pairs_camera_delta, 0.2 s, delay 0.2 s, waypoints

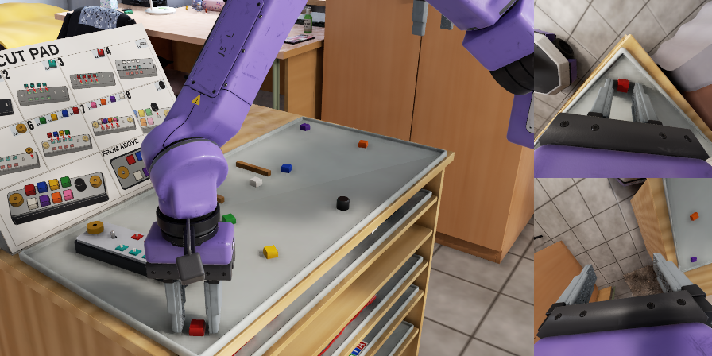R 371 -338 1259, 1 90 43, -77 28 -57, 94. L -85 169 683, 1 90 43, -100 -1 5, 32. Base. Camera 469, -1 -90 -43

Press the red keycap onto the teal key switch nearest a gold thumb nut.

R: position x=+0 y=+1 z=+0 | L: position x=+0 y=+2 z=+1 rotation rx=+0.0 ry=-0.1 rz=+0.1 grip=-32 | base forward=+0 left=+0 turn_left=+0.0
